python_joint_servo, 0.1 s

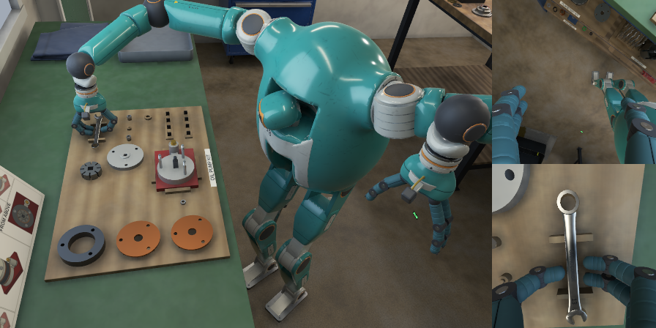R joints 63 82 -61 85 92 -77 48, 474 -463 17, 0 1 -100, 86 -51 0, 22, tips 0 -20 129, 12 19 131, -12 19 131. L joints 95 128 -61 134 -57 96 -59, 233 399 265, 1 0 -100, 0 -100 0, 126, tips 0 75 145, 12 -74 147, -12 -74 147. Torso joints 471. Base. Camera 787 511 822, -51 -50 -69, -75 66 7
right.servo_j([1.091, 1.423, -1.060, 1.478, 1.600, -1.342, 0.843])
right.gripper.move(0.022)
right.move_thumb(0.000, -0.020, 0.129)
right.move_index(0.012, 0.019, 0.131)
right.move_middle(-0.012, 0.019, 0.131)
left.servo_j([1.654, 2.241, -1.063, 2.331, -1.001, 1.681, -1.022])
left.gripper.move(0.126)
left.move_thumb(0.000, 0.075, 0.145)
left.move_index(0.012, -0.074, 0.147)
left.move_middle(-0.012, -0.074, 0.147)
torso.move(0.471)
base.move(0.000, 0.000, 0.000)

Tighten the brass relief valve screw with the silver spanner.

right.servo_j([1.091, 1.423, -1.060, 1.478, 1.600, -1.342, 0.844])
right.gripper.move(0.020)
right.move_thumb(0.000, -0.017, 0.129)
right.move_index(0.012, 0.017, 0.131)
right.move_middle(-0.012, 0.016, 0.131)
